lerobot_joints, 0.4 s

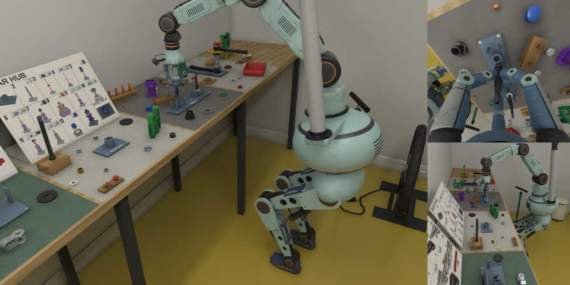R joints -23 28 75 -5 66 67, 514 221 917, 0 0 -100, 73 -68 -1, 6, tips 0 -12 146, 9 5 146, -10 5 146. Torso joints 160. Base. Camera -455 1243 1428, 53 -69 -50, -81 -59 -4
{"j1.pos": -23.3, "j2.pos": 28.4, "j3.pos": 75.3, "j4.pos": -4.5, "j5.pos": 66.3, "j6.pos": 67.4, "grip.pos": 4, "thumb_x.pos": 0.0, "thumb_y.pos": -11.9, "thumb_z.pos": 145.9, "index_x.pos": 8.9, "index_y.pos": 5.3, "index_z.pos": 145.5, "middle_x.pos": -9.6, "middle_y.pos": 5.0, "middle_z.pos": 146.0, "t1.pos": 159.9, "forward.pos": 0.0, "left.pos": 0.0, "turn_left.pos": 0.0}

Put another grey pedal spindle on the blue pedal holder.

{"j1.pos": -22.8, "j2.pos": 30.0, "j3.pos": 78.6, "j4.pos": -3.4, "j5.pos": 61.5, "j6.pos": 66.3, "grip.pos": 0, "thumb_x.pos": -1.0, "thumb_y.pos": 4.2, "thumb_z.pos": 136.9, "index_x.pos": -6.2, "index_y.pos": -5.7, "index_z.pos": 134.5, "middle_x.pos": 7.5, "middle_y.pos": -7.0, "middle_z.pos": 133.9, "t1.pos": 159.8, "forward.pos": 0.0, "left.pos": -0.1, "turn_left.pos": 0.0}
